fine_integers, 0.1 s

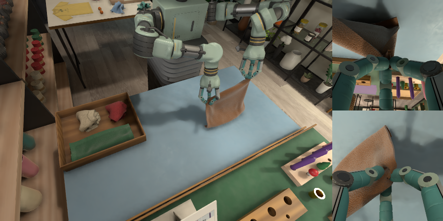R 548 -78 127, 35 0 -94, -87 -37 -32, 7, tips 0 -14 145, 7 6 143, -11 3 143. L 549 127 232, 34 -1 -94, -55 81 -21, 1, tips 0 11 145, 7 -2 143, -3 -5 142. Base. Camera 914 -519 742, -52 29 -81, 41 91 6
54834,-7781,12683,-24138,16339,-4328,673,0,-1410,14533,682,579,14266,-1074,258,14323,54900,12651,23157,-8611,26686,-1620,68,0,1138,14472,708,-200,14267,-308,-547,14231,0,0,0

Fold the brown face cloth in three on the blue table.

52064,-7805,10332,-24449,16535,-3724,0,0,-72,13821,-391,-265,13533,394,-189,13485,52098,12641,20809,-7940,27369,-1301,0,0,32,13819,-652,365,13441,713,420,13367,6,-8,0
